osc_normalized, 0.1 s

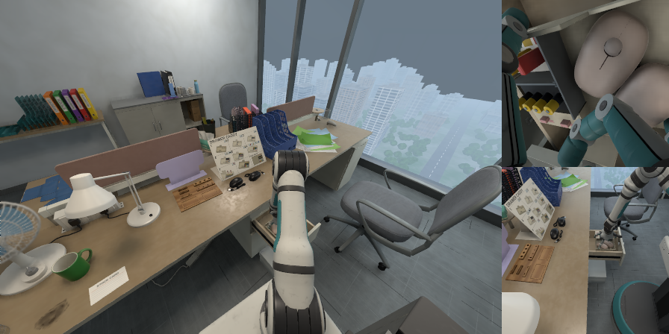R 443 -368 639, 5 -40 -91, 90 42 -14, 158, tips 0 -88 147, -20 7 93, 60 81 141, -49 77 144, -117 -38 125. Base. Camera 17 139 1551, 68 -42 -60, -52 -85 0

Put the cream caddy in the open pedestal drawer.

[0.002, 0.004, -0.061, 0.000, 0.000, 0.000, -0.97, 0.000, 0.000, 0.000, 0.000, 0.000, 0.000, 0.000, 0.000, 0.000, 0.000, 0.000, 0.000, 0.000, 0.000, 0.000, 0.000, 0.000, 0.000]
